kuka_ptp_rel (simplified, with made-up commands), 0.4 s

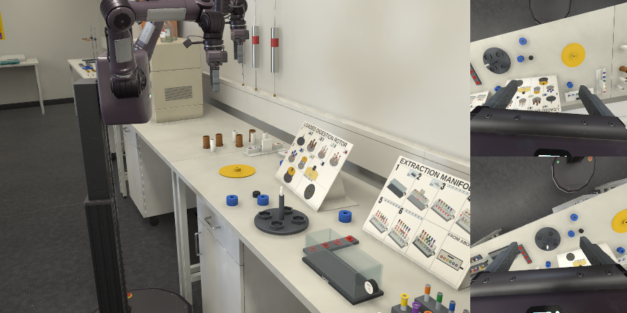R joints 2 145 17 107 -84 58 119, 381 -338 533, 0 0 -100, 0 100 0, 110. L joints 156 -11 -146 67 -60 84 155, 512 30 578, 0 0 -100, 0 100 0, 110. Torso joints 930. Base. Camera 262 -1928 810, 11 94 -32, 99 -12 -2

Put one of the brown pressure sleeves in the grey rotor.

R: PTP_REL {A1 0.86, A2 0.37, A3 1.73, A4 1.47, A5 -0.37, A6 0.60, A7 1.87}
L: PTP_REL {A1 1.24, A2 2.63, A3 1.15, A4 2.80, A5 -0.90, A6 -1.66, A7 -0.65}
SET_base({forward -11.8, left 31.1, turn_left -1.10})
